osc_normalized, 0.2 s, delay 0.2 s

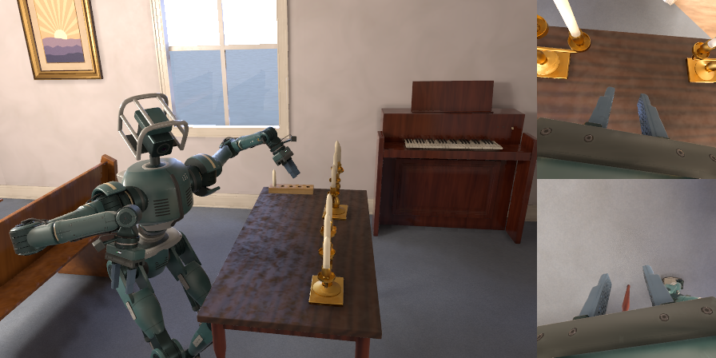R 367 -390 232, 5 -30 -95, -98 -19 1, 47. L 316 520 307, 57 17 -80, 31 -95 1, 35. Base. Camera 1381 -899 930, -61 71 -34, 76 64 -3

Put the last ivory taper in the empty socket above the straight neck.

[0.000, 0.000, 0.000, 0.000, 0.000, 0.000, 0.14, -0.217, 0.200, -0.029, -0.011, 0.018, 0.084, 0.36, 0.000, 0.000, 0.000]
